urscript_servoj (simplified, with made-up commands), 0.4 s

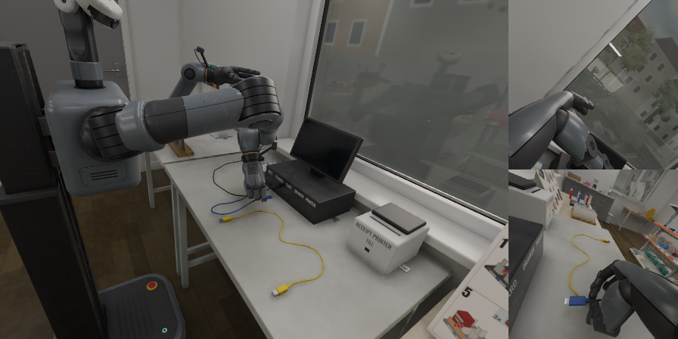R joints 102 52 -112 96 -85 93 1, 492 -200 843, 21 -6 -98, -49 -87 -5, 0, tips 16 36 108, 24 50 109, 6 45 63, -14 43 56. L joints 33 35 6 121 -127 59 -92, 562 75 1210, 35 -93 -9, -94 -35 -5, 96, tips 17 13 122, 29 -106 123, 6 -107 125, -18 -107 121. Torso joints 564. Base. Camera 52 -782 1316, 51 74 -44, 85 -52 9
right: servoj([1.7736, 0.9159, -1.9571, 1.6780, -1.4906, 1.6265, 0.0114])
right: rq_move(255)
right: set_thumb([0.016, 0.036, 0.108])
right: set_index([0.024, 0.050, 0.109])
right: set_middle([0.006, 0.045, 0.063])
right: set_ring([-0.014, 0.043, 0.056])
left: servoj([0.5761, 0.6083, 0.1079, 2.1135, -2.2210, 1.0361, -1.6058])
left: rq_move(0)
left: set_thumb([0.017, 0.013, 0.122])
left: set_index([0.029, -0.106, 0.123])
left: set_middle([0.006, -0.107, 0.125])
left: set_ring([-0.018, -0.107, 0.121])
set_torso([0.564])
set_base([0.000, 0.000, 0.0000])

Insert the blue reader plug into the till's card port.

right: servoj([1.7504, 0.8911, -1.9575, 1.6112, -1.5045, 1.6101, -0.0274])
right: set_thumb([0.018, 0.047, 0.103])
right: set_index([0.023, 0.040, 0.102])
right: set_ring([-0.013, 0.042, 0.056])
left: servoj([0.5752, 0.6081, 0.1078, 2.1117, -2.2190, 1.0339, -1.6083])
set_base([0.000, 0.000, -0.0003])
